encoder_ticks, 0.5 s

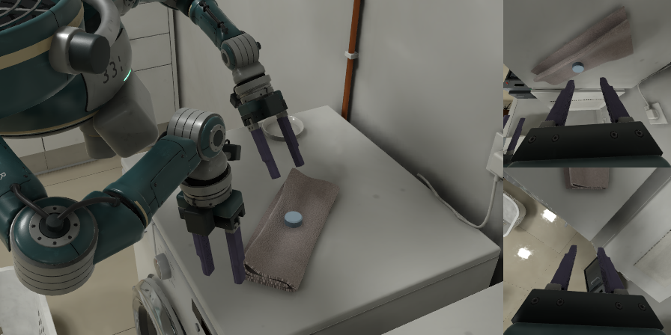R joints 65 29 -77 111 -118 97 -4, 323 -80 146, 13 0 -99, 98 -15 13, 41. L joints -9 75 -20 123 54 -39 11, 328 243 113, 51 -31 -80, 53 85 1, 50. Torso joints 667. Camera 551 -658 772, -25 77 -58, 95 31 1
2789,2373,1175,3310,709,3146,2000,41,1948,2905,1818,3452,2659,1607,2173,50,667

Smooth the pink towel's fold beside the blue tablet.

2789,2373,1175,3310,709,3147,2001,41,1956,3156,1840,3450,2956,1569,2090,50,667
